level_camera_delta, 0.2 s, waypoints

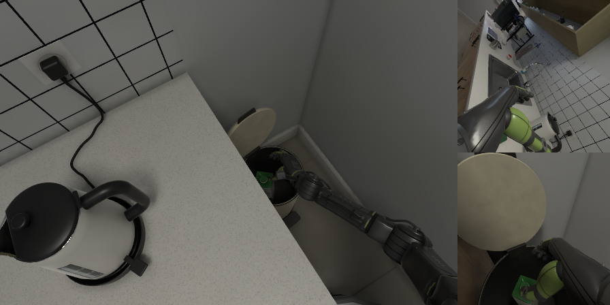R 73 1085 406, -57 81 11, 16 -2 99, 71, tips 14 5 125, 21 92 126, 4 91 126, -13 92 122, -28 88 109. L -119 322 -256, -32 5 95, 94 -8 32, 96, tips 15 12 123, 21 -106 124, 4 -106 125, -13 -107 122, -28 -104 102. Camera 1480, -8 91 40, 100 8 0

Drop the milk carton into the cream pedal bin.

R500464500507491497525t501483498i500514499m500515500r500515500l500515494 L500500500
